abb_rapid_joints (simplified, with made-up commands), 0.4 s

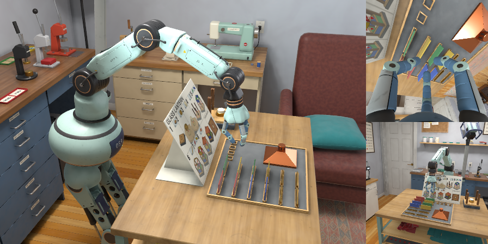R joints 11 42 70 4 54 -12, 642 -110 1011, 16 1 -99, 99 0 16, 32, tips 0 -24 147, 21 12 147, -21 12 146. Torso joints 306. Base. Camera 742 -1400 1780, -21 85 -48, 97 24 0
MoveAbsJ [10.6,41.6,69.7,4.0,54.1,-12.4], v10, fine, tool0;
g_MoveTo 32.4;
Set_thumb [0.0,-24.0,146.7];
Set_index [20.9,12.3,146.8];
Set_middle [-21.2,11.9,146.4];
Set_torso [305.7];
Set_base [0.0,0.0,0.0];

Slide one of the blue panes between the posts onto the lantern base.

MoveAbsJ [17.2,55.9,50.0,6.2,57.2,-19.2], v300, fine, tool0;
g_MoveTo 32.5;
Set_thumb [0.0,-24.1,146.7];
Set_index [20.3,12.9,146.4];
Set_middle [-20.4,12.2,146.3];
